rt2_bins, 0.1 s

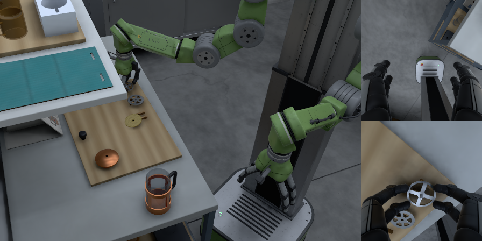R 295 -568 874, 0 0 -100, -97 -26 0, 45, tips 18 -31 134, 18 30 131, -18 29 130, -18 -31 131. L 435 144 987, 1 -1 -100, -2 -100 1, 126, tips 18 74 147, 18 -74 147, -18 -74 147, -18 74 147. Base. Camera 1134 372 1901, -57 -44 -69, -65 76 4

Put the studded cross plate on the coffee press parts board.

0 129 128 134 128 128 128 195 128 128 128 128 128 128 128 128 128 128 128 128 128 128 128 128 128 128 0 128 128 128 128 128 128 128 128 128 128 128 128 128 128 128
